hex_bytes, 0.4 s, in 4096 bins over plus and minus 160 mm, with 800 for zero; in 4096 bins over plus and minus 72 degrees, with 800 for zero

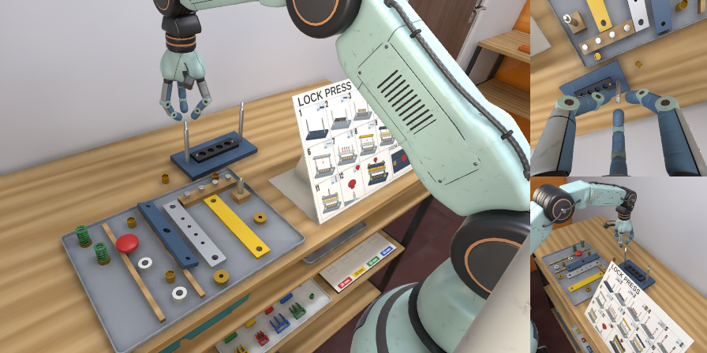R -146 429 728, 0 100 0, -98 0 21, 25, tips 0 -21 145, 17 10 145, -18 10 145. Base. Camera 612, 6 64 77, 100 -9 0

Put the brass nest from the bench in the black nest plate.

9F59A79D47F97F45DECC88007CE81985682982C7C382682E800800800
